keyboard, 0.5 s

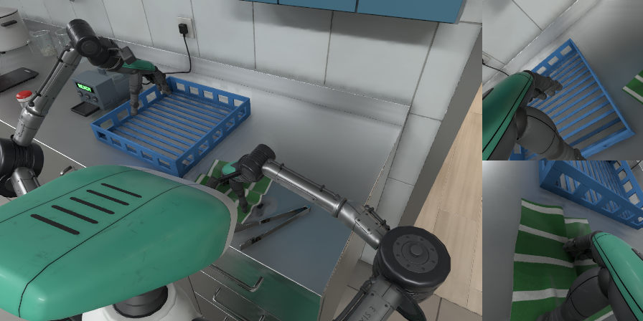R -60 639 590, -1 100 2, -48 -2 88, 96, tips 17 -9 123, 21 106 124, 6 106 125, -13 107 122, -28 104 102. L -264 407 725, 0 100 0, -55 0 -83, 96, tips 15 12 123, 21 -106 124, 4 -106 125, -13 -107 122, -28 -104 102. Camera 652, -4 66 75, 100 7 0

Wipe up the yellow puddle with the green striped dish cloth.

R> d48 w63 thumb -2 0 0 middle -1 0 -1
